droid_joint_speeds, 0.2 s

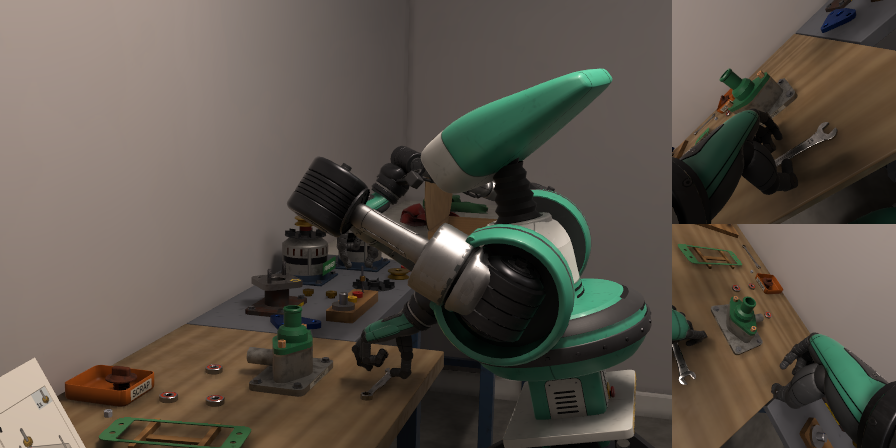R joints 141 90 -103 132 -80 72 -165, 421 -245 186, -1 2 -100, 86 51 0, 14, tips 15 26 124, 16 67 125, 7 43 74, -10 40 66, -21 39 60. L joints 130 -1 -111 132 62 -85 135, 325 -76 16, 12 -1 -99, -99 6 -12, 19, tips 17 -23 106, 17 -71 108, 6 -43 75, -10 -40 66, -22 -39 60. Torso joints 165. Base. Camera -100 1495 575, 31 -94 -17, -95 -31 1

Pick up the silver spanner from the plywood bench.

[0.01, 0.00, 0.01, 0.00, 0.00, 0.01, 0.00, 0.86, 0.000, 0.000, 0.000, 0.000, 0.000, 0.000, 0.000, 0.000, 0.000, 0.000, 0.000, 0.000, 0.000, 0.000, 0.000, -0.19, 0.03, 0.01, -0.01, -0.12, -0.14, -0.04, 0.80, 0.000, 0.000, 0.000, 0.000, 0.000, 0.000, 0.000, 0.000, 0.000, 0.000, 0.000, 0.000, 0.000, 0.000, 0.000, -0.001, 0.000, 0.000, 0.00]
